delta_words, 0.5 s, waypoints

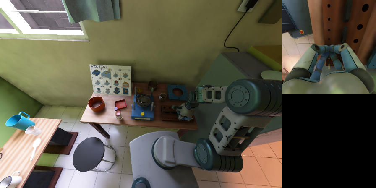R 315 706 321, 0 100 0, 76 0 66, 4, tips 0 -10 159, 13 0 158, 0 12 158, -12 0 158. Base. Head -11 52. Camera 771, 0 79 61, 100 0 0

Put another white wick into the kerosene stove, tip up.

R left 2 up 22 away 2 tipaway 0 close 4t500517491i478500487m500476486r522500487 B500500500 E501500
